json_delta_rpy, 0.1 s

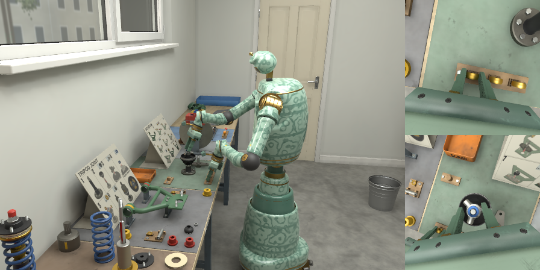R 535 59 160, 37 21 -90, 48 -88 0, 40. L 393 179 29, 36 -2 -93, -4 -100 1, 29. Base. Camera 178 1991 838, 13 -95 -29, -99 -14 0

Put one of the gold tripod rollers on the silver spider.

{"right": {"position": {"x": -0.7, "y": -0.1, "z": 4.7}}, "left": {"position": {"x": -0.7, "y": -0.2, "z": 5.7}, "grip": 0.14}}
